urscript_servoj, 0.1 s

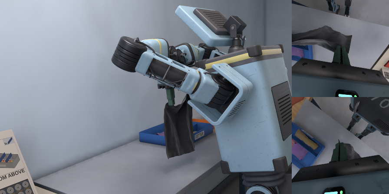R joints 126 11 -92 107 -50 103 -134, 278 -43 316, -27 -31 -91, -76 65 0, 2. L joints 140 48 -100 136 -59 79 -96, 277 149 318, 0 -12 -99, 1 99 -12, 3. Torso joints 496. Base. Camera -451 1272 534, 60 -78 -14, -79 -60 -5
servoj([2.1978, 0.1924, -1.6120, 1.8631, -0.8797, 1.7924, -2.3368]) # right
rq_move(251) # right
servoj([2.4443, 0.8323, -1.7407, 2.3658, -1.0252, 1.3711, -1.6809]) # left
rq_move(248) # left
set_torso([0.496])
set_base([0.000, 0.000, 0.0000])

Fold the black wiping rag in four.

servoj([2.1966, 0.1926, -1.6125, 1.8623, -0.8814, 1.7928, -2.3396]) # right
rq_move(255) # right
servoj([2.4428, 0.8316, -1.7416, 2.3640, -1.0262, 1.3709, -1.6828]) # left
rq_move(241) # left
set_base([0.000, 0.000, 0.0001])
